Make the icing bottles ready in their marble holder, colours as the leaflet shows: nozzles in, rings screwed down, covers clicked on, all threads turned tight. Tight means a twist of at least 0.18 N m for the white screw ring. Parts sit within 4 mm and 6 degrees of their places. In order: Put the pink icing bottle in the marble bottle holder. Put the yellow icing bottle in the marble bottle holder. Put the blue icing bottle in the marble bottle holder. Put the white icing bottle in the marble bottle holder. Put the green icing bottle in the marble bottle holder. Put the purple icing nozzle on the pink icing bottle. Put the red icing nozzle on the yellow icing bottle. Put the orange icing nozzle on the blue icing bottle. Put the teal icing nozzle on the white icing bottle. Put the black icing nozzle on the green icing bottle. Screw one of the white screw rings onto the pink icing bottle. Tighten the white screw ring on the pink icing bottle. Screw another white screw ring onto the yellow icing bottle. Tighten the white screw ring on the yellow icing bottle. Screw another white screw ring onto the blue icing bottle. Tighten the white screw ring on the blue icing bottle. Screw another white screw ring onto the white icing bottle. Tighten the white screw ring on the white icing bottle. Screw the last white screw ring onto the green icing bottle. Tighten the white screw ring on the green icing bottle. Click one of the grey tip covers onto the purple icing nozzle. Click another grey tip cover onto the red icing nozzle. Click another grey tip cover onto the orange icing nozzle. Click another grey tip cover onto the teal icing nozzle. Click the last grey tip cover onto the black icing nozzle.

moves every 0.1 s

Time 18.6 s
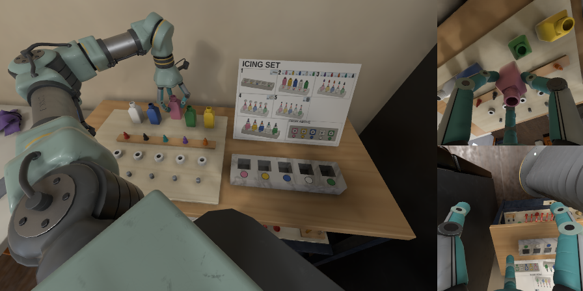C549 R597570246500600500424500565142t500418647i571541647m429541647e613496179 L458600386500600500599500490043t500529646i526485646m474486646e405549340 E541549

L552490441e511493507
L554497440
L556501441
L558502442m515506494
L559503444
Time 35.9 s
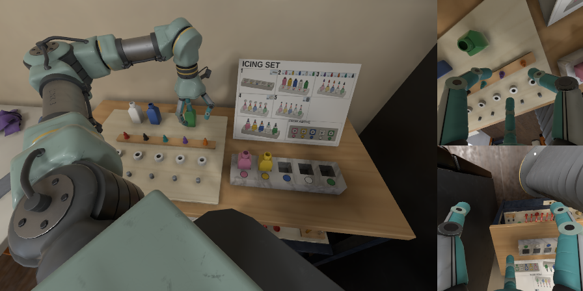C549 R597570246500600500424500565142t500418647i571541647m429541647e612496179 L474600372501600500599499489071t500543647i538478647m463478647e411546344 E541549

L433498538
L433498538
L433498539
L432498539
L433499538
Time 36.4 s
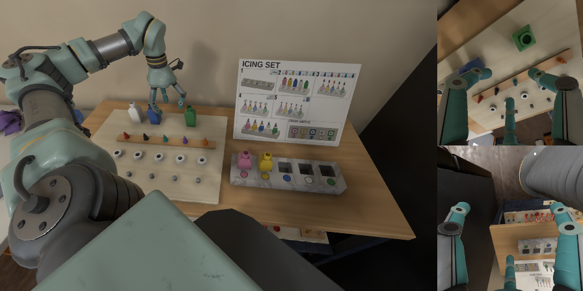C549 R597570246500600500424500565142t500418647i571541647m429541647e613496179 L450600387501600500599499490071t500543647i538478647m463478647e401549337 E541549

L434501537
L438505535
L449510529
L462514521
L477512512
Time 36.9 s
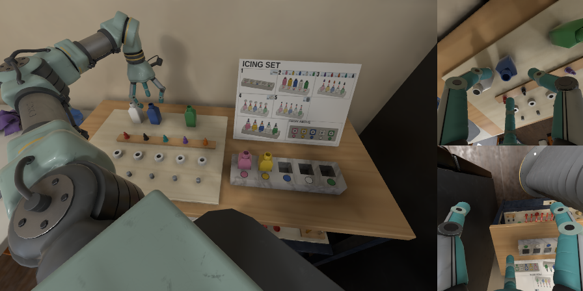C549 R597570246500600500424500565142t500418647i571541647m429541647e613496179 L430603399501600500599499490071t500543647i538478647m463478647e400550336 E541549

L488507505
hold
hold
hold
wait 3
L502498497
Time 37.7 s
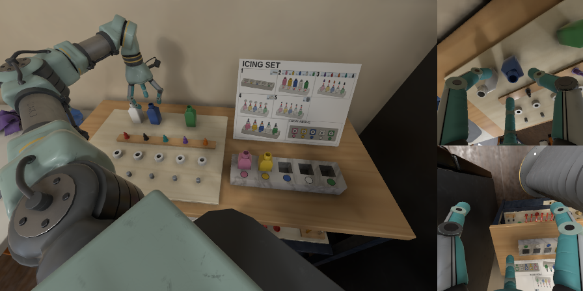C549 R597570246500600500424500565142t500418647i571541647m429541647e613496179 L428605400500600500599500489071t500543647i538478647m463478647e399551336 E541549

hold
hold
hold
hold
L500504499t500496500i497503500m504502500
L500511500t500495500i496503500m504503500
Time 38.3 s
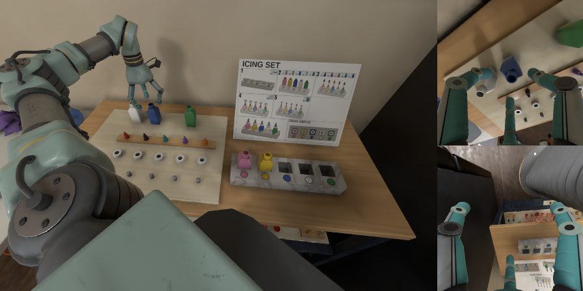C549 R597570246500600500424500565142t500418647i571541647m429541647e613496179 L428605400500600500599500489068t500542647i537479647m464479647e399551335 E541549

L500520500t500495500i496503500m504503500
L500527500t500495500i495502500m505503500
L500530499t500495500i495502500m505502500
L500528499t500495500i495502500m505502500
L500521498t500495500i496503500m505503500
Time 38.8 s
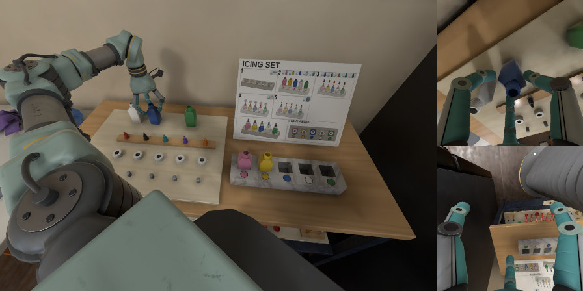C549 R597570246500600500424500565142t500418647i571541647m429541647e613496179 L428615401500600500599500489053t500534647i530482647m471483647e400552336 E541549

L500513498t500495500i496503500m505503500
L500506498t500495500i496503500m505503500
Lt500500499i496503500m500500499
Lt500497499i496502499m504502499
Lt500493498i491505497m509505497
Lt500488497i486507495m515508495
